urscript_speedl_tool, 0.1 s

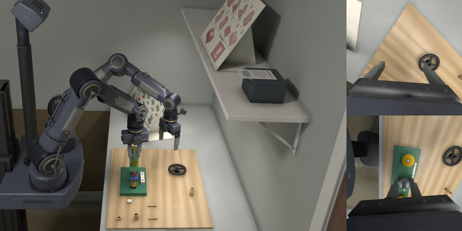R -93 1028 1559, 0 100 0, 95 0 32, 28. L 59 1079 1765, 0 100 0, 63 0 -78, 105. Base. Camera 1190, 4 47 88, 100 -8 0

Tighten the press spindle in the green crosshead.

speedl(in_tool([-0.001, 0.000, -0.004, 0.00, -0.01, 0.95]), a=5) # right
rq_move(155) # right
speedl(in_tool([0.000, 0.000, 0.000, 0.00, 0.00, 0.00]), a=5) # left
rq_move(11) # left
set_base([0.000, 0.000, 0.00])
